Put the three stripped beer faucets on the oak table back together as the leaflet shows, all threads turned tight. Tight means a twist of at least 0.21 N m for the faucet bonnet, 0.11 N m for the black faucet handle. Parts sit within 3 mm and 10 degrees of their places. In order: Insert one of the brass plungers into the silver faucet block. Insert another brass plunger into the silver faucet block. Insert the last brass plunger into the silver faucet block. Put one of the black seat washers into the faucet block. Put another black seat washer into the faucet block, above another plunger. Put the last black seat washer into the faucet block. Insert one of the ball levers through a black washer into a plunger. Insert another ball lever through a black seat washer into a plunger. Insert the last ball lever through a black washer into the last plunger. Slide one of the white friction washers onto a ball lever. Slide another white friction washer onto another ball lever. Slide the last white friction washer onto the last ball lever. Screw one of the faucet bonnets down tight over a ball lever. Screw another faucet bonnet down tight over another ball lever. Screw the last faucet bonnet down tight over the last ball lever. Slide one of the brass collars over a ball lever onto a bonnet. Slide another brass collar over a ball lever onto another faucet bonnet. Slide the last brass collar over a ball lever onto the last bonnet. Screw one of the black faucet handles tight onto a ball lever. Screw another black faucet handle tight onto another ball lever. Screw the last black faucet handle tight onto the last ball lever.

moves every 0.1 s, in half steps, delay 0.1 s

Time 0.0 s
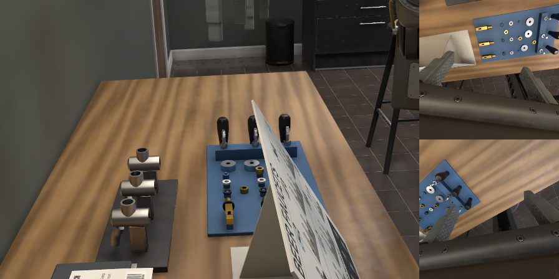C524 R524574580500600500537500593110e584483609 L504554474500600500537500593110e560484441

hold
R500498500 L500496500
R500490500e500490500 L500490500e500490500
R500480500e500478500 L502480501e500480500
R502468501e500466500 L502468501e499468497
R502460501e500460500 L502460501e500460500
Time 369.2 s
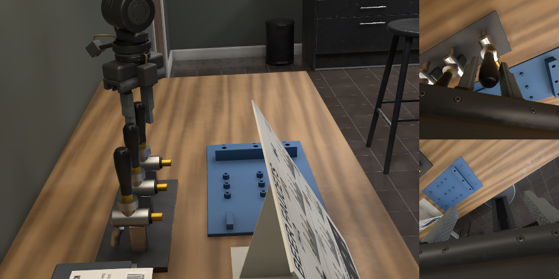C524 R524515580500600500537500593110e584426609 L461602496500600500565500576034e502510457

hold
hold
hold
hold
L500500500500508500500
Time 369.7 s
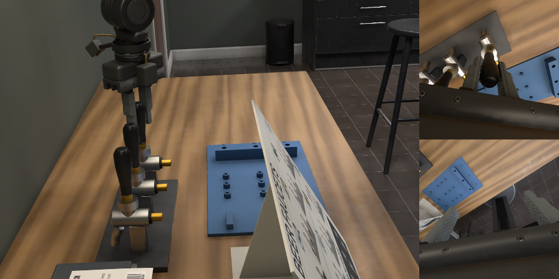C524 R524515580500600500537500593110e584426609 L461601496500600500565500576026e502510457

L500500500500546500500
L500500500500588500500
L502500501500612500500
L502500501500616500500e493478508
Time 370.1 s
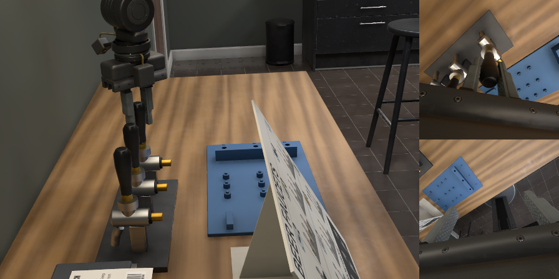C524 R524515580500600500537500593110e584426609 L461601496500600501585500553026e502509458

L502500501500618500500
L502500501498618499500
L502500501498618499500
L502500501500618500500
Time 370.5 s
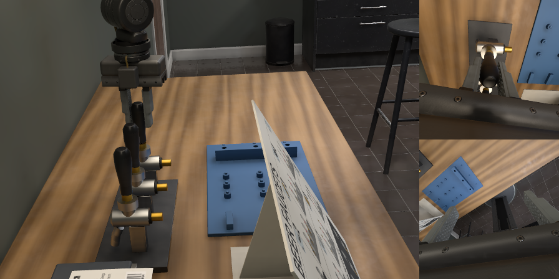C524 R524515580500600500537500593110e584426609 L461601496500600500596500474026e501505459

L502500501500618500500e498476512
L502500501500618500500
L502500501500618500500
L502500501500616500500e499494502
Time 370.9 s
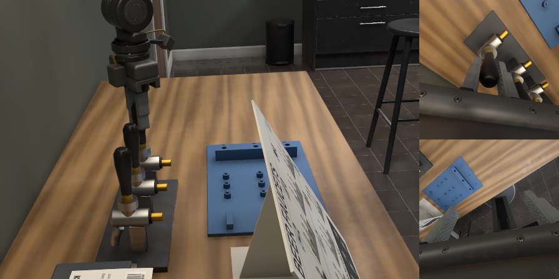C524 R524515579500600500537500593110e584426609 L461602496500600500546500411026e501500461

L502500501500618500500e501504498
L502500501500618500500
L502500501500618500500e500502500
L502500501500618500500
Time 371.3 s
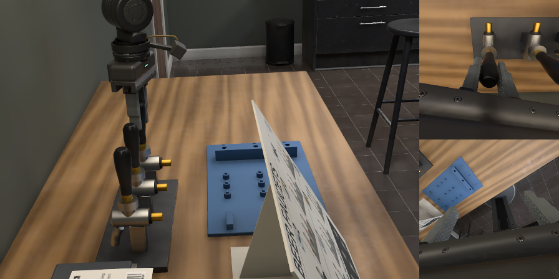C524 R524515579500600500537500593110e584426609 L461602496500600500466500406026e500500462

L500500500500618500500e501504498
L500500500500618500500e500506494
L500500500500618500500
L500500500500616500500e499498497
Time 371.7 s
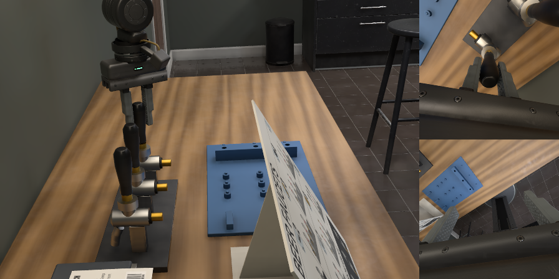C524 R524515580500600500537500593110e584426609 L461602496500600500408500462026e500500461

L500500500500616500500
L500500500500618500500
L500500500500618500500
L500500500500610500500
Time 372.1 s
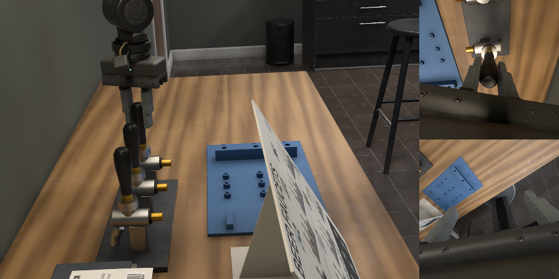C524 R524515580500600500537500593110e584425609 L461602496500600500409500542026e500498462

L500500500500574500500
hold
hold
L500500500500500500500
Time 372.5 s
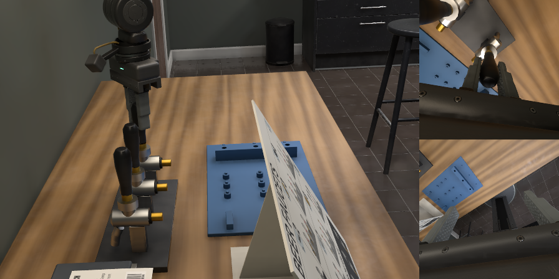C524 R524515580500600500537500593110e584425609 L461602496500600500443500582026e500496464

hold
L500500500500500500510
L500500500500500500508
hold
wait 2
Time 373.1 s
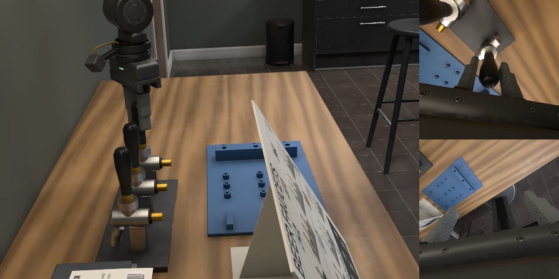C524 R524515580500600500537500593110e584425609 L461602496500600500443500582035e500496464

L502500501
L502500501500476500500
L500500500500432500500
L500500500500396500500
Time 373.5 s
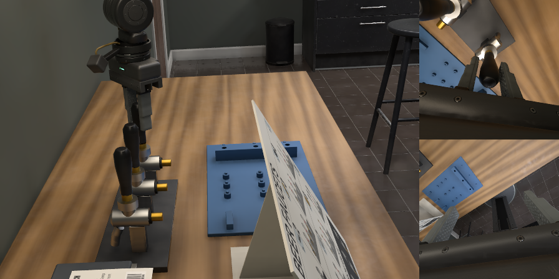C524 R524515580500600500537500593110e584425609 L461602496500600500434500575034e500496464

L500500500500384500500
L501500498500382500500
L500500500500382500500
L500500500500382500500
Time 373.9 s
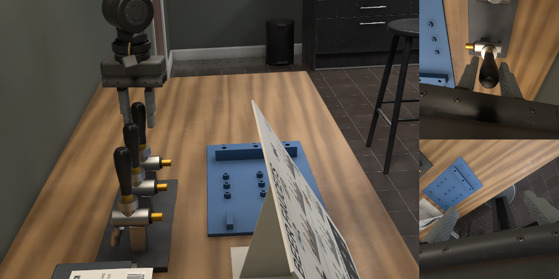C524 R524515580500600500537500593110e584425609 L461602496500600500400500504034e501501461

L502500501500382500500
L500498500500382500500
L500500500500382500500
L500500500500382500500
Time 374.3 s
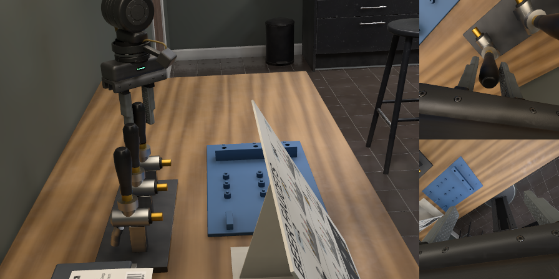C524 R524515580500600500537500593110e584425609 L461602496500600500429500429034e501505459

L502500501500382500500
L502500501500382500500
L500500500500382500500e497502501
L500500500500382500500
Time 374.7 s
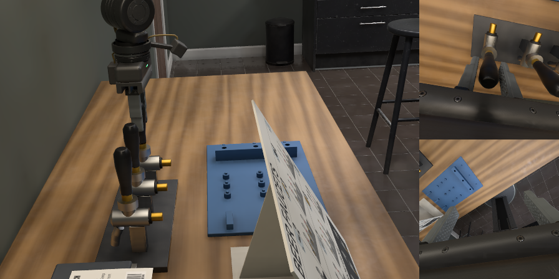C524 R524515580500600500537500593110e584425609 L461602496500600500514500401034e502510458

L499498502500382500500e497498503
L502500501498382499500e499500504
L499498502500382500500e499494502
L502500501500382500500e497498501
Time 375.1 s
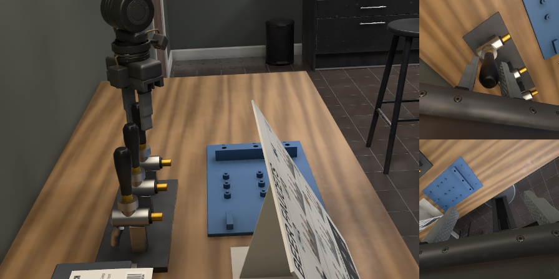C524 R524515580500600500537500593110e584426609 L461602496500600500583500444034e502509458

L501500498500384500500
L501500498500382500500e501502498
L501500498500382500500
L499498502500382500500e499496502
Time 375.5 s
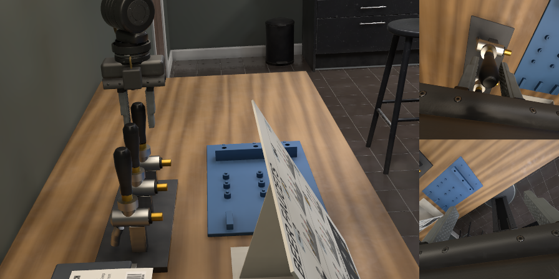C524 R524515580500600500537500593110e584426609 L461602496500600500599500513034e502510458

L501500503501382498500
L501498503500408500500
L502500501500450500500
hold
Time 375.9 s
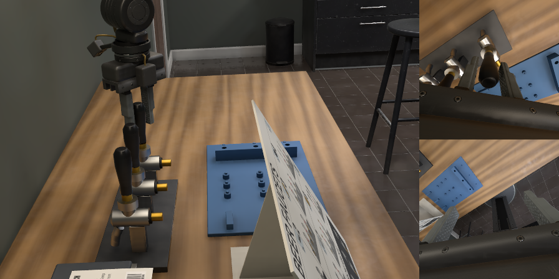C524 R524515580500600500537500593110e584426609 L461602496500600500567500574034e502511458

hold
L500500500500502500466
Le499490502
L500500500500500500500
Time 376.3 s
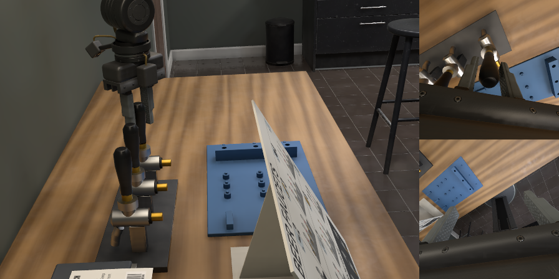C524 R524515580500600500537500593110e584426609 L461602496500600500565500576034e502511458

hold
hold
hold
L500498500500524500500
L502498501500568500500
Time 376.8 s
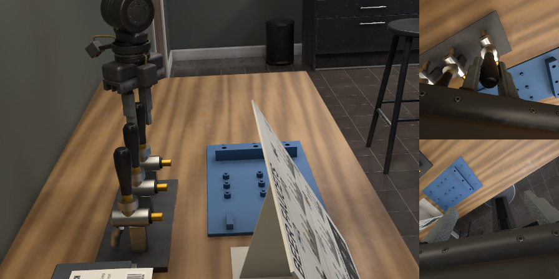C524 R524515580500600500537500593110e584425609 L461602496500600500565500576026e502510458

L502498501500604500500
L502500501500616500500
L502500501500618500500
L502500501500618500500e496480507
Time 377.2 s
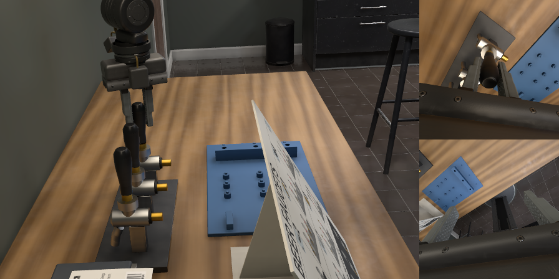C524 R524515579500600500537500593110e584425609 L461602496500600500597500525026e502508458

L502500501500618500500
L502500501500618500500
L502500501498618499500e494476513
L502500501500618500500
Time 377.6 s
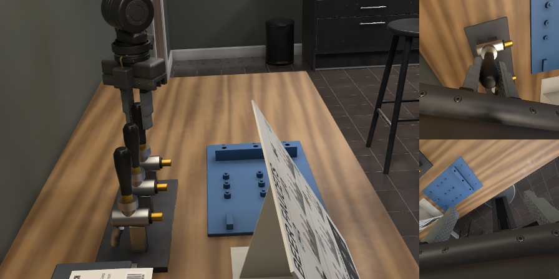C524 R524515580500600500537500593110e584426609 L461602496500600500578500437026e501503460

L502500501500618500500
L502500501500618500500e499492504
L502500501500618500500
L502500501500618500500e499500497
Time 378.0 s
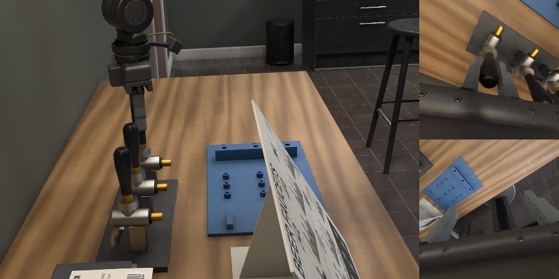C524 R524515580500600500537500593110e584426609 L461602496500600500517500401026e500500461

L502500501500618500500
L502500501500618500500e500500500
L502500501500618500500e501504498
L500500500500618500500
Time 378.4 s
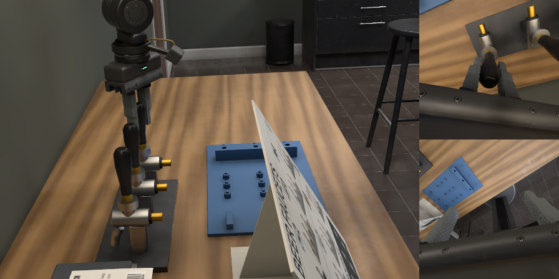C524 R524515580500600500537500593110e584425609 L461602496500600500439500421026e500500462

L500500500500616500500e499504496
L500500500500618500500
L500500500500618500500e499502496
L500500500500618500500
